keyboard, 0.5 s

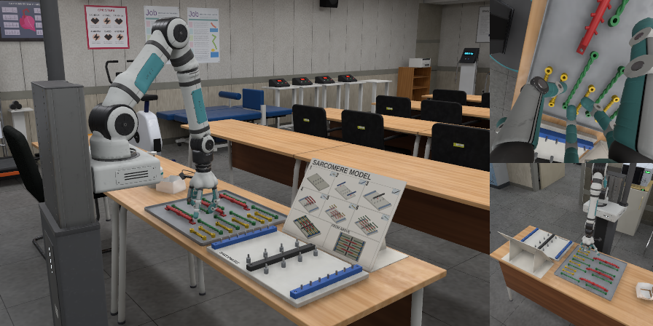R -158 600 1704, 0 100 0, 99 0 12, 34, tips 0 -25 147, 113 -37 129, 15 20 146, -14 20 147, -113 -36 129. Base. Camera 1404, 0 24 97, 100 1 0

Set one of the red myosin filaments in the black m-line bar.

> a80 f2 w89 q18
